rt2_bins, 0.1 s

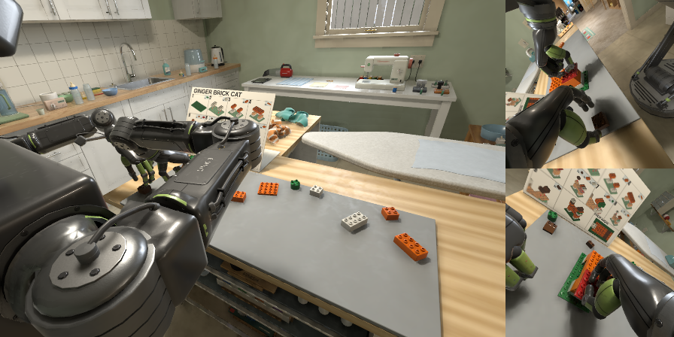R 412 139 87, -1 0 -100, 98 -19 -1, 0, tips 18 37 104, 19 58 105, 6 43 71, -10 40 63, -21 39 57. L 387 300 59, 1 -3 -100, -6 100 -3, 46, tips 15 -16 124, 24 -77 125, 6 -77 125, -10 -40 66, -21 -39 59. Base. Camera -1 -407 490, 72 47 -51, 51 -86 -6

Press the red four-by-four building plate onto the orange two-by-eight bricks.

0 128 128 134 128 128 128 230 128 127 128 128 129 128 128 128 128 128 128 128 128 128 128 128 128 128 128 128 128 134 128 128 128 128 128 128 128 128 128 128 128 128 128 128 128 128 128 128
